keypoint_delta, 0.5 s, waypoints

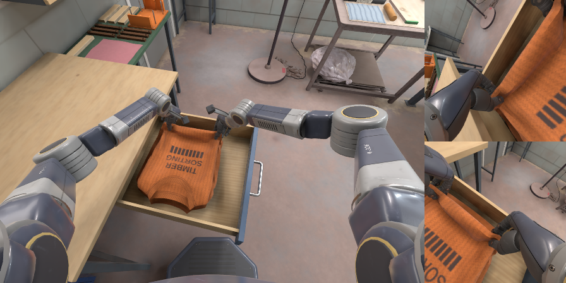R 17 688 474, -33 91 -24, -3 25 97, 3, tips 15 36 125, 22 53 127, 5 53 126, -12 46 121, -27 49 110. L -187 688 521, -33 94 -12, -40 -25 -88, 1, tips 21 -38 125, 21 -55 127, 6 -51 126, -11 -44 120, -28 -49 109. Base. Head 0 57. Camera 775, 0 84 54, 100 0 0

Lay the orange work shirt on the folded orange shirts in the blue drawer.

R503516515500500502501498493t506539480i497476489m499488494r501497499l500501500 L504516515501499501497497493t498462480i498525489m499510494r500501500l500500500 E500499
